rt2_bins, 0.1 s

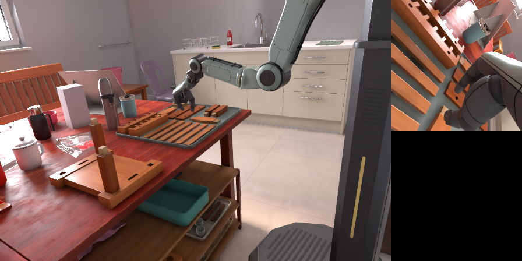R 686 -1 86, 6 -29 -95, 98 19 0, 23, tips 19 26 149, 20 85 150, 8 52 89, -14 49 79. Base. Camera -255 902 469, 66 -66 -36, -73 -68 -9

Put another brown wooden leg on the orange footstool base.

0 127 109 126 116 126 128 204 128 128 128 128 128 128 128 128 128 128 128 128 128 128 128
